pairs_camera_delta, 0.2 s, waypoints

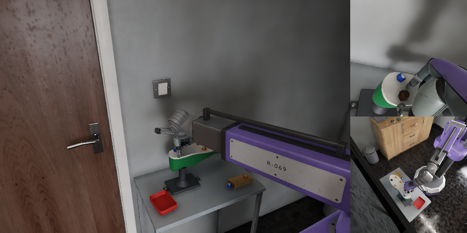R 20 156 995, 1 92 39, 14 -39 91, 14, tips 15 24 122, 15 71 123, 6 36 87, -9 31 78, -18 32 70. Base. Camera 755, -2 -91 -41

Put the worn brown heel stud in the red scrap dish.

position x=-1 y=+1 z=+1 rotation rx=+0.8 ry=+18.2 rz=+7.3 grip=-7 thumb thumb_x=+0 thumb_y=+5 thumb_z=+0 index index_x=+1 index_y=-8 index_z=-1 middle middle_x=+0 middle_y=+0 middle_z=-1 ring ring_x=+0 ring_y=+0 ring_z=-1 little little_x=+1 little_y=+0 little_z=+0 | base forward=+0 left=+0 turn_left=+0.0
